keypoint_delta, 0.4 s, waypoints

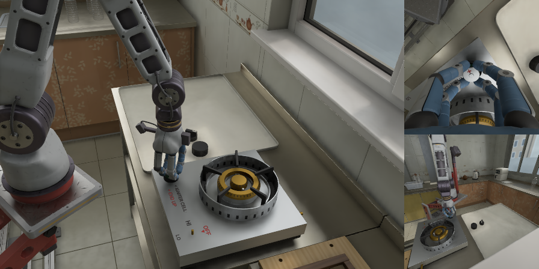R -67 679 756, 0 100 0, 30 0 95, 4, tips 19 -10 145, 18 10 146, -18 11 145, -18 -12 145. Base. Camera 775, 2 59 81, 100 -3 0

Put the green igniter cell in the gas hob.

R500501500498500495501500504t500497500i500503500m500503500r500497500 B500500500
